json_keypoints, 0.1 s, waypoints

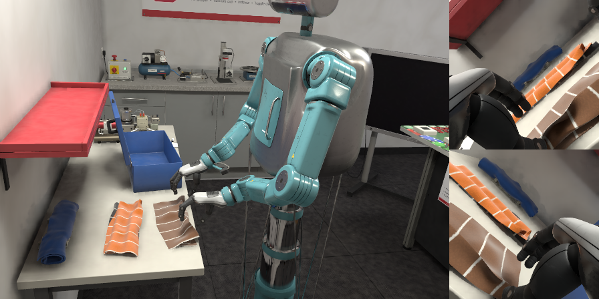R 376 -109 63, 26 1 -97, 97 4 26, 40, tips 15 19 124, 21 74 125, 4 74 126. L 367 81 63, 47 -2 -88, -88 4 -47, 44, tips 15 -17 124, 21 -76 125, 4 -76 125. Base. Camera 512 1192 768, -20 -91 -37, -98 19 6
{"right": {"points": [345.2, -110.1, 179.3, 346.9, -110.1, 55.6, 404.7, -107.8, 70.9], "thumb": [15.2, 19.3, 124.3], "index": [20.8, 74.2, 125.2], "middle": [3.9, 74.3, 125.6]}, "left": {"points": [311.1, 84.0, 168.7, 338.9, 82.4, 47.7, 395.1, 79.8, 77.4], "thumb": [15.0, -17.5, 124.2], "index": [20.7, -75.7, 125.0], "middle": [3.9, -76.4, 125.3]}, "base": [0.0, 0.0, 0.000]}

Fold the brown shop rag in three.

{"right": {"points": [356.8, -106.9, 147.6, 349.3, -106.8, 24.2, 408.2, -104.1, 35.2], "thumb": [15.3, 19.1, 124.4]}, "left": {"points": [314.3, 84.8, 142.1, 342.4, 83.3, 21.3, 398.0, 81.0, 50.6], "thumb": [15.1, -17.2, 124.3], "index": [20.6, -75.8, 125.0], "middle": [4.0, -75.8, 125.2]}, "base": [0.2, 0.0, 0.000]}
